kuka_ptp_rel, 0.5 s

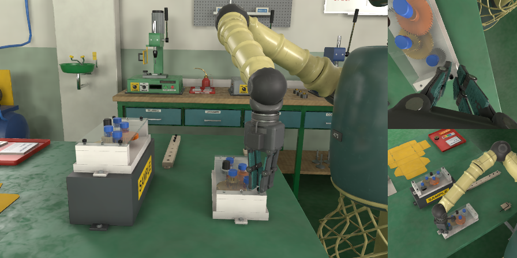R joints 119 -1 72 103 117 68 50, 528 273 945, 0 0 -100, -70 71 1, 16. Torso joints 552. Base. Camera 762 1029 1271, -9 -97 -25, -100 9 2

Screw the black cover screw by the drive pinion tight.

PTP_REL {A1 -6.65, A2 1.92, A3 5.64, A4 -0.66, A5 -6.09, A6 6.95, A7 -53.94}
